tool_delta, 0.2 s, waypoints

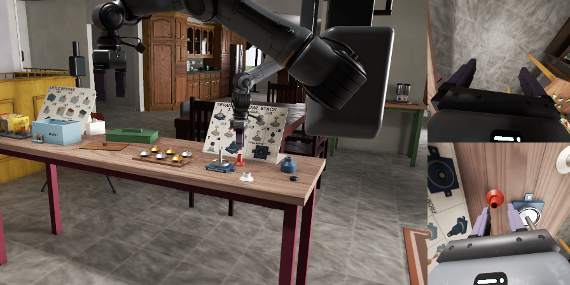R 128 395 1546, 0 100 0, -24 0 -97, 38. L -285 116 999, 0 100 0, -24 0 -97, 94. Base. Camera 487, 1 24 97, 100 -2 0

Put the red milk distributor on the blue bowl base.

R501489508500500500500 L500500500
